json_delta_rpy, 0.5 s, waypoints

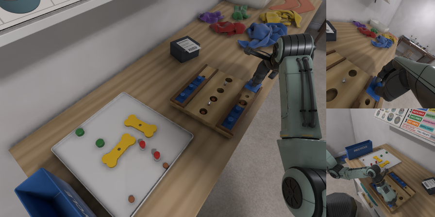R 489 -525 87, 10 1 -99, 18 -98 1, 9, tips 20 42 149, 31 71 150, 9 70 150, -13 51 68. Base. Camera 362 101 573, 47 -42 -78, -69 -72 -3

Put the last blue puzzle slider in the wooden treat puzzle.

{"arm": {"position": {"x": 1.0, "y": 0.3, "z": -19.8}, "rotation": {"roll": 0.1, "pitch": 0.1, "yaw": 2.5}, "grip": 0.00, "thumb": {"thumb_x": 0.5, "thumb_y": 7.4, "thumb_z": -2.1}, "index": {"index_x": -0.8, "index_y": -3.5, "index_z": -1.1}, "middle": {"middle_x": -0.2, "middle_y": -3.1, "middle_z": -1.1}, "ring": {"ring_x": 0.0, "ring_y": -0.1, "ring_z": 0.2}}, "base": {"forward": 0.2, "left": 0.0, "turn_left": 0.0}}
